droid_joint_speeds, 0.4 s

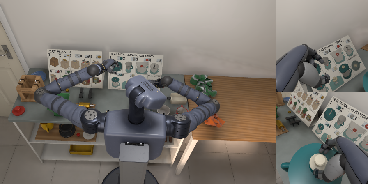R joints 63 48 -66 122 69 -60 47, 452 -52 217, -21 33 -92, 86 52 -1, 50, tips 15 16 124, 24 78 126, 6 85 125, -10 40 63, -22 39 57. L joints 85 67 -78 125 -122 41 -116, 534 142 343, 25 -48 -84, -91 20 -37, 20, tips 15 -22 124, 15 -72 125, 6 -43 74, -10 -40 66, -21 -39 60. Torso joints 792. Base. Camera -547 14 1460, 63 -1 -78, 4 -100 5

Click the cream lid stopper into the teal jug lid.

[0.15, 0.02, 0.12, 0.03, 0.18, -0.14, 0.04, 0.09, 0.000, -0.058, -0.001, 0.000, 0.058, 0.000, 0.000, 0.049, 0.000, 0.000, 0.000, 0.002, 0.000, 0.000, 0.000, 0.00, 0.00, 0.00, 0.00, 0.00, 0.00, 0.00, 0.79, 0.000, 0.000, 0.000, 0.000, 0.000, 0.000, 0.000, 0.000, 0.000, 0.000, 0.000, 0.000, 0.000, 0.000, 0.000, 0.000, 0.000, 0.000, 0.000]
